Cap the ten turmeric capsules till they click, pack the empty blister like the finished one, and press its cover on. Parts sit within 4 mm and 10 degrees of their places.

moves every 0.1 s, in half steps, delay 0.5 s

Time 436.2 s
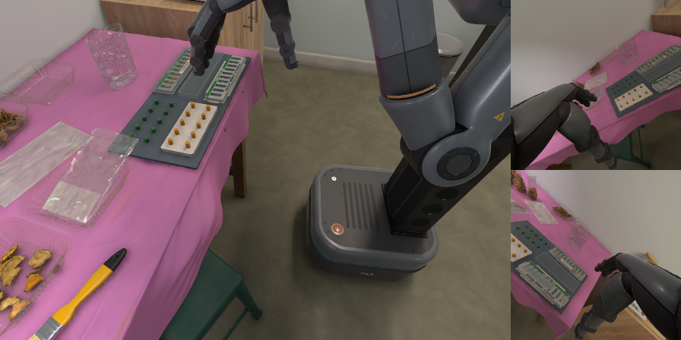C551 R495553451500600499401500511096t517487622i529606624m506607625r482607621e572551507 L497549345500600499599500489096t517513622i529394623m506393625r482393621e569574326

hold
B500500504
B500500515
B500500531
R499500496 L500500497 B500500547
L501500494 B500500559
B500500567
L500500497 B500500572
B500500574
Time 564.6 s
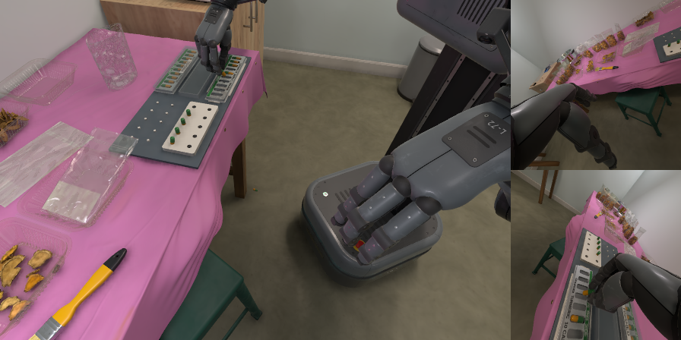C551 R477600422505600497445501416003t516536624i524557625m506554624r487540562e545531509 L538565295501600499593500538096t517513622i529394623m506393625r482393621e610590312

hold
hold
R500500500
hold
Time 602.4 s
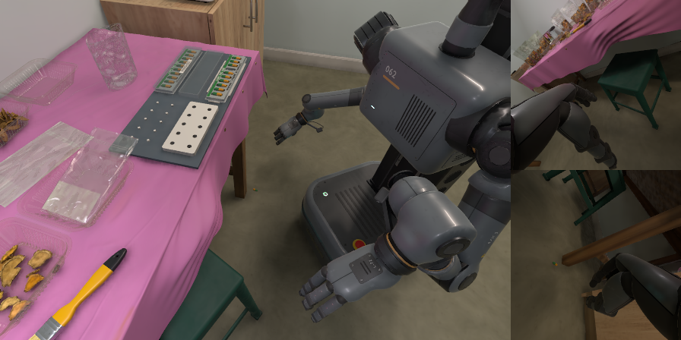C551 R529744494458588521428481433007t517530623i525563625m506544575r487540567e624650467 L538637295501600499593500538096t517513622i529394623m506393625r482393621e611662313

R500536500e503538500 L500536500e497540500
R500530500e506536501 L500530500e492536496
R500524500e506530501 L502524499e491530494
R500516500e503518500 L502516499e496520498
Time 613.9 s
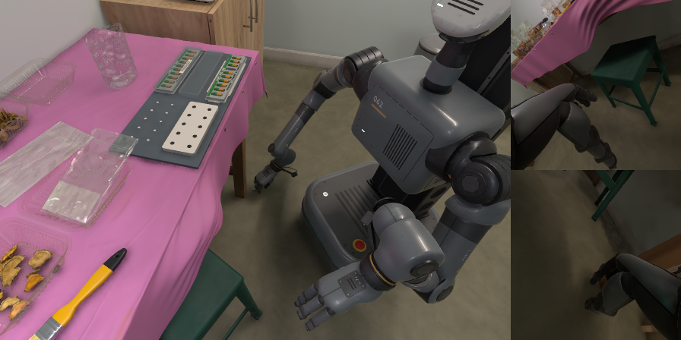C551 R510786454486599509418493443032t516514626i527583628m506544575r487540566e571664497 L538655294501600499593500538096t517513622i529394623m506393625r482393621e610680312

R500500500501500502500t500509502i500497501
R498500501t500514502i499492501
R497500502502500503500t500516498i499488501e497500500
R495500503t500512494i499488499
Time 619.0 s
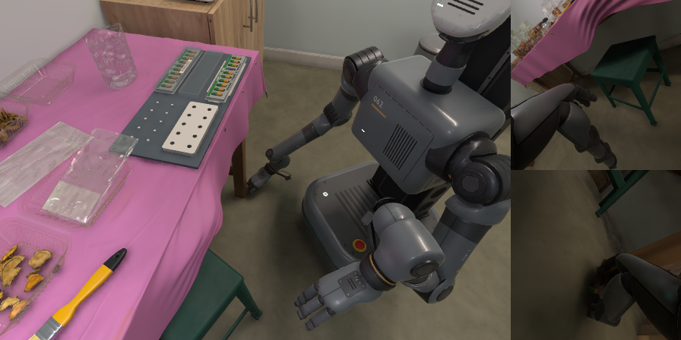C551 R499796460469594514426486434007t518530607i525563609m506544575r487540567e581681473 L538655294501600499593500538096t517513622i529394623m506393625r482393621e610680312

hold
R500504500
hold
R500504500
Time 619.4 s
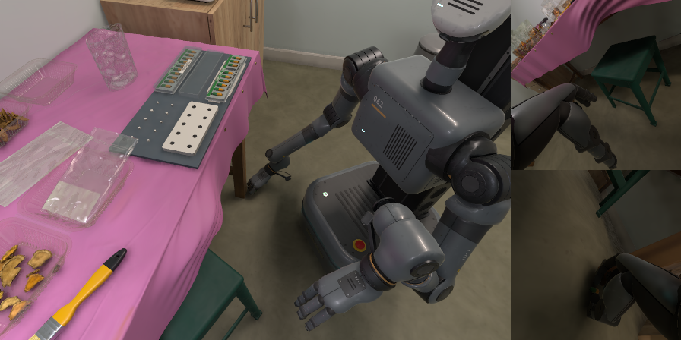C551 R499797460469594514426486434007t518530607i525563609m506544575r487540567e581682472 L538655294501600499593500538096t517513622i529394623m506393625r482393621e610680312

hold
R500500500
hold
Rt500500501
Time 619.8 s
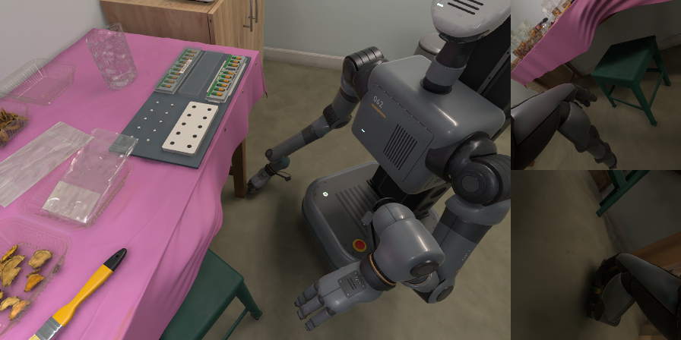C551 R499798460469594514426486434007t518530607i525563609m506544575r487540567e580682471 L538655294501600499593500538096t517513622i529394623m506393625r482393621e610680312

hold
hold
hold
R498500501
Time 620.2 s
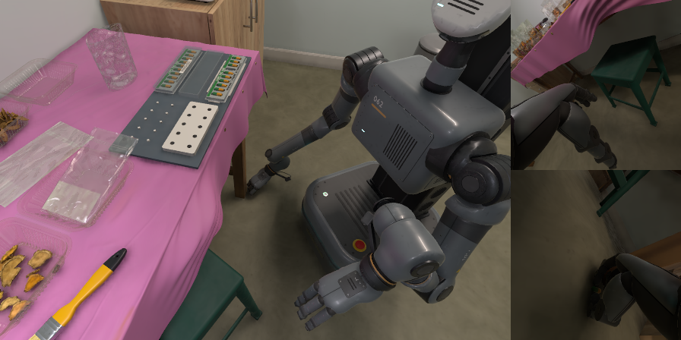C551 R499798460469594514426486434007t517530607i525563609m506544575r487540567e580682471 L538655294501600499593500538096t517513622i529394623m506393625r482393621e610680312

R497500502
hold
Rt500499501
Rt500502500i500497500
Rt500504500i500495500
hold
Rt500503500i500495500
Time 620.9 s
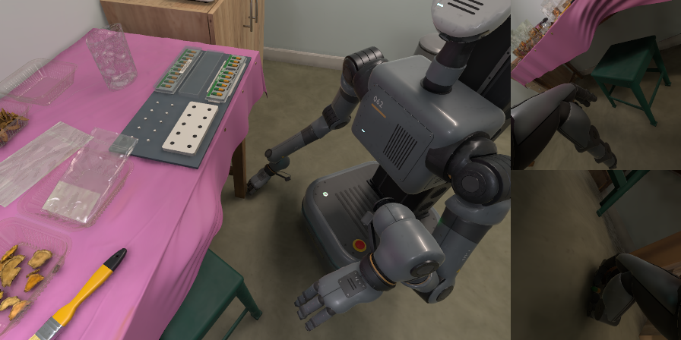C551 R499798460469594514426486434006t517530608i525563609m506544575r487540567e580682471 L538655294501600499593500538096t517513622i529394623m506393625r482393621e610680312

Rt500503500i500495500
Ri500495500
Rt500499500i500499500
Rt501501498i500498498m500500499r500500499
Rm500500497r500500497
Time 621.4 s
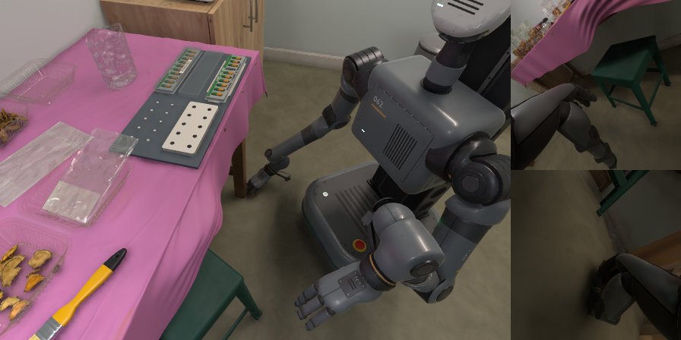C551 R499798460469594515426486434001t517533608i525558609m506544575r487540567e580682471 L538655294501600499593500538096t517513622i529394623m506393625r482393621e610680312

Rt501504498i500497498
Rt500503499i500497499m500500497r500500497
Rt500503500m500500497r500500497
Rm500500497r500500497
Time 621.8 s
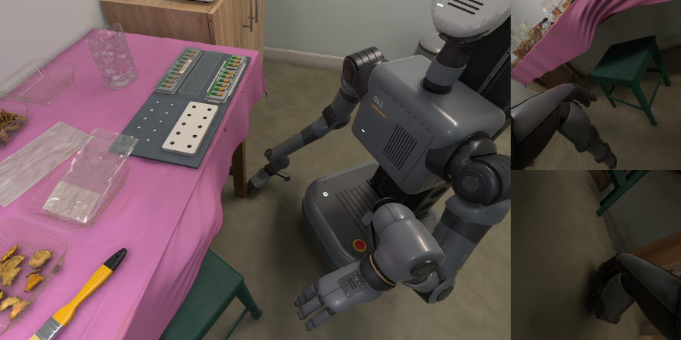C551 R499798460469594514426486434000t517534608i525555609m506544575r487540567e580682471 L538655294501600499593500538096t517513622i529394623m506393625r482393621e610680312

Rm500500497
Rr500501498
hold
hold
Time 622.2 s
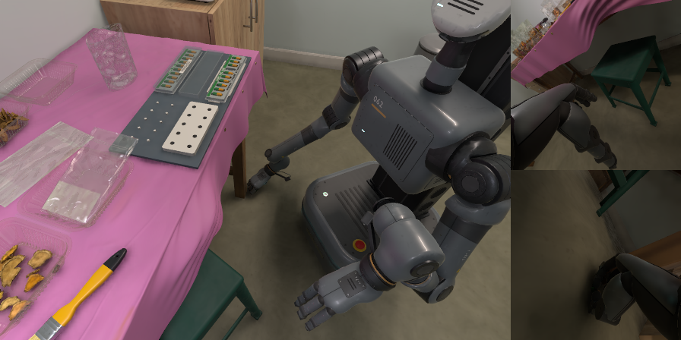C551 R499798460469594514426486434000t517534607i525555609m506544571r487540563e580682471 L538655294501600499593500538096t517513622i529394623m506393625r482393621e610680312

hold
hold
R501502502
hold
hold
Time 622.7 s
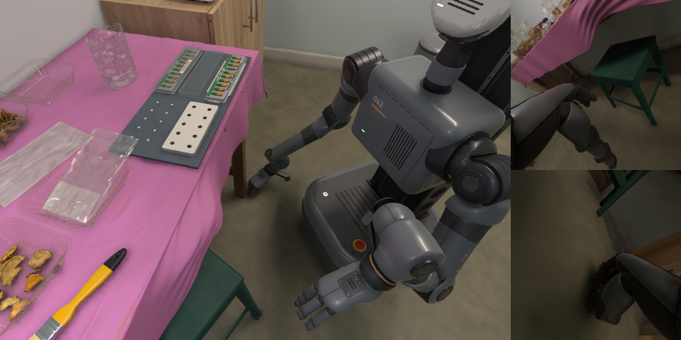C551 R499798460469594514426486434000t517535607i525555609m506544568r487541560e580682471 L538655294501600499593500538096t517513622i529394623m506393625r482393621e610680312

R500498500
R500494500
R498488501
R500486500
R501484502
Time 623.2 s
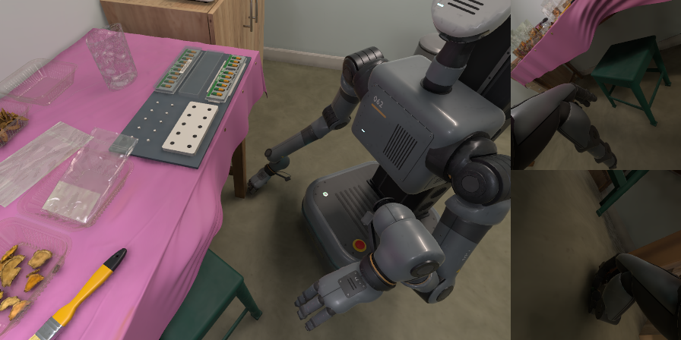C551 R499798461469594514426486434000t517535607i525555609m506544568r487541560e580682470 L538655294501600499593500538096t517513622i529394623m506393625r482393621e610680312

R501480502
R504480502501500502500
R508482501
R508486501
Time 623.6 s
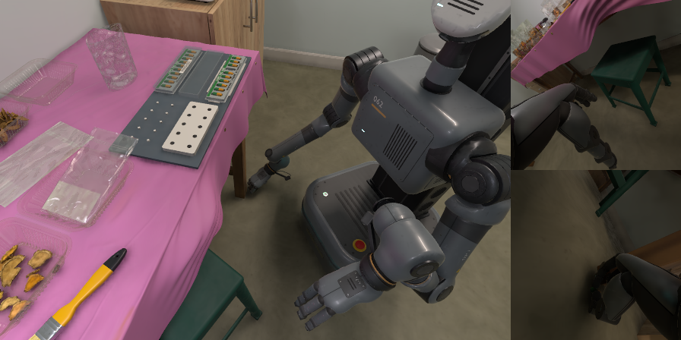C551 R499796461469594514426486434000t517535607i525555609m506544568r487541560e581681474 L538655294501600499593500538096t517513622i529394623m506393625r482393621e610680312

R507490503
R503494500
hold
hold
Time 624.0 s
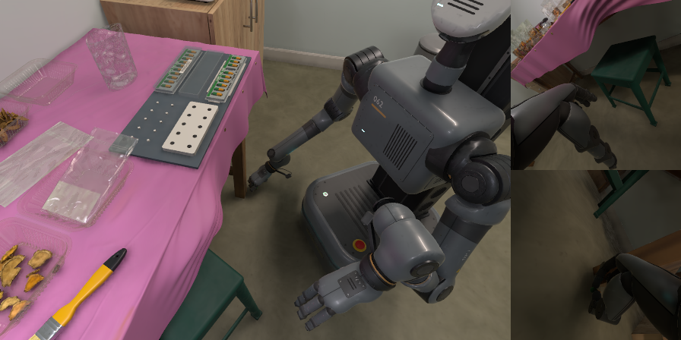C551 R500792461469594515426486434000t517535607i525555609m506544568r487541560e583678481 L538655294501600499593500538096t517513622i529394623m506393625r482393621e610680312

hold
R507492507
R518484515
R530476523
